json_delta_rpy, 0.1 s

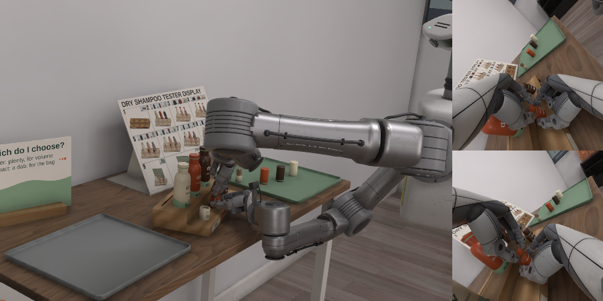R 626 27 882, 97 5 -26, 5 -100 0, 10, tips 16 32 134, 17 70 135, 7 48 68, -11 46 60. L 628 28 915, 30 -1 -95, -22 97 -8, 11, tips 16 -37 134, 27 -65 136, 6 -63 135, -11 -45 61. Base. Camera -23 1462 1497, 39 -88 -28, -90 -42 7

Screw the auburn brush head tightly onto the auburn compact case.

{"right": {"grip": 0.00}, "left": {"position": {"x": -0.4, "y": -0.1, "z": 0.2}, "rotation": {"roll": 0.0, "pitch": 0.1, "yaw": -2.4}, "grip": 0.00, "ring": {"ring_x": -1.0, "ring_y": -2.2, "ring_z": -1.1}}}
